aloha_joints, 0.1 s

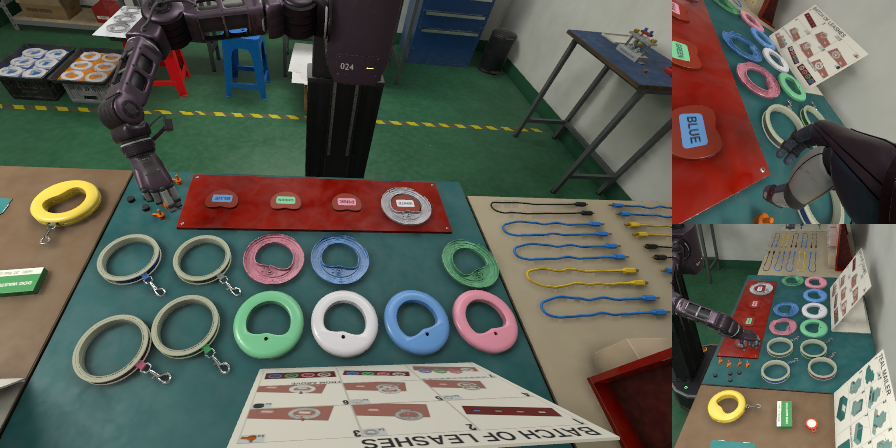R joints 74 81 -93 76 125 -45 -56, 461 -451 72, 0 1 -100, 84 55 1, 33, tips 13 17 105, 20 62 105, 5 62 105, -8 34 56, -18 33 49. Torso joints 647. Base. Camera 992 -151 648, -63 11 -77, 6 99 10
[1.288, 1.415, -1.623, 1.329, 2.174, -0.788, -0.983, 0.41, 0.013, 0.017, 0.105, 0.020, 0.062, 0.105, 0.005, 0.062, 0.105, -0.008, 0.034, 0.056, -0.018, 0.033, 0.049, 0.647, 0.000, 0.000, 0.000]

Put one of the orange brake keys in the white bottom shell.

[1.237, 1.383, -1.600, 1.168, 2.270, -0.828, -1.117, 0.41, 0.013, 0.017, 0.105, 0.020, 0.063, 0.106, 0.005, 0.062, 0.105, -0.009, 0.033, 0.056, -0.018, 0.033, 0.049, 0.647, 0.000, 0.000, 0.000]
